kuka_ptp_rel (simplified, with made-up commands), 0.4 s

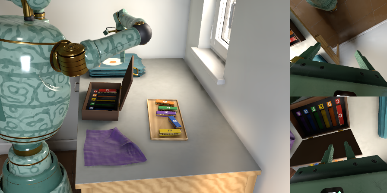R joints 110 21 -99 82 -114 106 -100, 548 -98 998, 1 -3 -100, 81 58 -1, 35. L joints -14 119 25 124 138 -90 69, 392 339 1033, 0 0 -100, 0 100 0, 110. Torso joints 288. Base. Camera -700 -1081 1617, 74 49 -47, 57 -82 4

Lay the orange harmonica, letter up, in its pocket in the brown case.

R: PTP_REL {A1 2.04, A2 7.53, A3 1.15, A4 -5.75, A5 1.16, A6 3.89, A7 -8.10}
L: PTP_REL {A1 -0.13, A2 0.02, A3 0.02, A4 -0.05, A5 -0.07, A6 0.07, A7 -0.04}
